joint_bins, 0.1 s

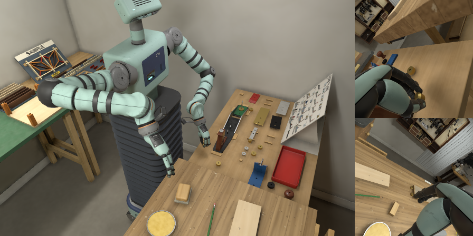R joints 30 114 -28 118 -122 73 -137, 397 -467 420, 0 0 -100, 87 -50 0, 81, tips 13 -10 103, 18 89 104, 3 90 105. L joints 34 28 -77 106 28 -77 86, 331 5 55, -1 0 -100, -89 46 0, 7, tips 13 -29 104, 20 -50 105, 5 -48 105. Torso joints 431. Base. Camera 742 -937 1081, -40 66 -63, 87 48 -5

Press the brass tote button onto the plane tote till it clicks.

128 128 128 128 128 128 128 255 128 128 128 128 128 128 128 128 128 129 130 136 140 139 109 135 0 127 127 128 128 128 128 128 128 128 128 128 128 128
